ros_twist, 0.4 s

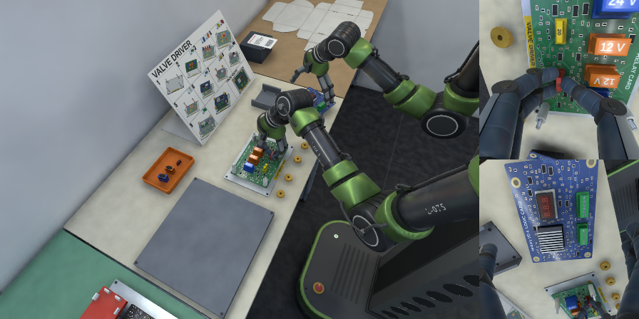R 451 -285 87, -1 0 -100, -94 35 1, 126, tips 0 -84 140, 12 83 142, -12 83 142. L 478 -22 22, -11 5 -99, 99 -8 -11, 1, tips 0 9 145, 12 -9 146, -12 -8 146. Base. Camera 283 507 766, 30 -50 -81, -88 -46 -5

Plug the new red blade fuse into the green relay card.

right_twist: {linear: {x: 0.000, y: 0.000, z: 0.000}, angular: {x: 0.00, y: 0.00, z: 0.00}}
right_gripper: {position: 0.126}
right_thumb: {thumb_x: 0.000, thumb_y: 0.000, thumb_z: 0.000}
right_index: {index_x: 0.000, index_y: 0.000, index_z: 0.000}
right_middle: {middle_x: 0.000, middle_y: 0.000, middle_z: 0.000}
left_twist: {linear: {x: 0.000, y: 0.000, z: -0.020}, angular: {x: 0.00, y: 0.00, z: 0.00}}
left_gripper: {position: 0.000}
left_thumb: {thumb_x: 0.000, thumb_y: -0.027, thumb_z: -0.016}
left_index: {index_x: 0.000, index_y: 0.023, index_z: -0.013}
left_middle: {middle_x: 0.000, middle_y: 0.021, middle_z: -0.012}
cmd_vel: {linear: {x: 0.000, y: 0.000}, angular: {z: 0.000}}
